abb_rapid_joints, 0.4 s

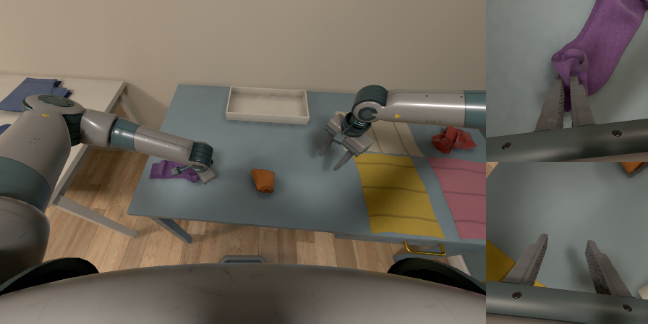R joints 86 57 -108 118 -103 72 -59, 502 -313 988, 1 0 -100, 84 55 1, 60. L joints 72 29 -118 110 44 -76 44, 522 180 842, 26 19 -95, 76 56 33, 10. Torso joints 872. Base. Head 0 58. Camera 124 -1 1582, 53 0 -85, 0 -100 0
T_ROB_R: MoveAbsJ [85.5,57.3,-107.8,118.4,-103.3,72.1,-59.4], vmax, fine, tool0;
T_ROB_R: g_MoveTo 60.0;
T_ROB_L: MoveAbsJ [72.1,29.4,-117.7,110.3,44.4,-76.1,44.1], vmax, fine, tool0;
T_ROB_L: g_MoveTo 10.2;
Set_torso [871.9];
Set_base [0.0,0.0,0.0];
Set_head [0.0,58.0];

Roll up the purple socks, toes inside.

T_ROB_L: MoveAbsJ [72.3,30.2,-116.9,110.0,46.4,-74.7,43.1], vmax, fine, tool0;
T_ROB_L: g_MoveTo 5.8;
Set_base [0.1,0.0,0.0];
Set_head [0.1,57.9];
